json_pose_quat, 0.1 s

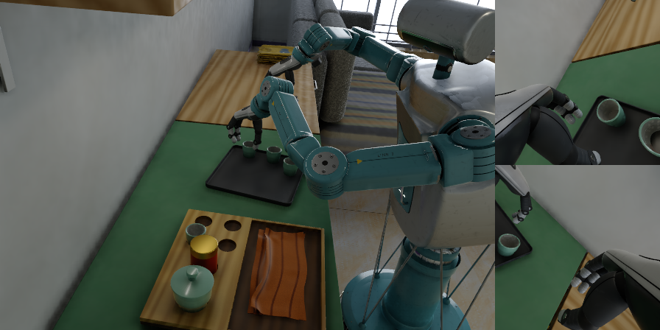R 530 -280 151, 0 0 -100, 100 0 0, 39, tips 15 20 125, 21 74 125, 4 74 125. L 612 -61 83, -1 0 -100, -82 57 1, 57, tips 15 -11 125, 21 -83 126, 4 -83 125. Base. Camera 539 1007 659, 5 -85 -52, -99 -10 6
{"right": {"position": [0.530, -0.280, 0.151], "rotation": [0.002, 0.708, 0.706, -0.001], "gripper": 0.039, "thumb": [0.015, 0.020, 0.125], "index": [0.021, 0.074, 0.125], "middle": [0.004, 0.074, 0.125]}, "left": {"position": [0.612, -0.061, 0.083], "rotation": [0.003, 0.461, -0.887, -0.003], "gripper": 0.057, "thumb": [0.015, -0.011, 0.125], "index": [0.021, -0.083, 0.126], "middle": [0.004, -0.083, 0.125]}, "base": [0.000, 0.000, 0.000]}

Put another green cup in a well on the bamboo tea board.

{"right": {"position": [0.531, -0.280, 0.151], "rotation": [0.002, 0.709, 0.706, 0.000], "index": [0.021, 0.073, 0.125]}, "left": {"position": [0.605, -0.099, 0.078], "rotation": [0.002, 0.457, -0.890, 0.000], "thumb": [0.015, -0.010, 0.125], "index": [0.021, -0.082, 0.126]}}
